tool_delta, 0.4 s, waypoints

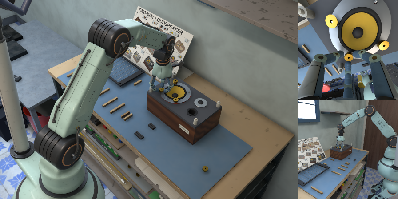R 59 957 1065, 0 100 0, -16 0 -99, 27, tips 0 -21 147, 19 11 146, -19 11 147. Base. Camera 1115, 0 70 72, 100 0 0

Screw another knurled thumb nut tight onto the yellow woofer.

R499501498500500388499i500500500m500500500
